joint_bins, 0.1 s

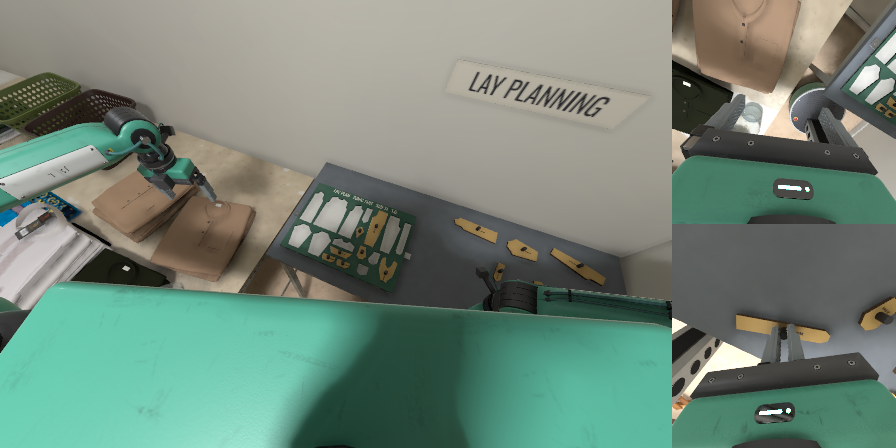R joints 64 80 -125 126 40 -49 44, 263 -395 21, 1 0 -100, 41 -91 1, 10. L joints 69 77 -77 113 -97 85 -144, 486 438 250, 0 0 -100, 0 -100 0, 110. Torso joints 821. Base. Camera 122 5 746, 52 4 -86, 7 -100 0

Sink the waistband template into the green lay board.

131 133 130 133 132 124 124 2 128 128 128 128 128 128 128 255 128 128 128 128
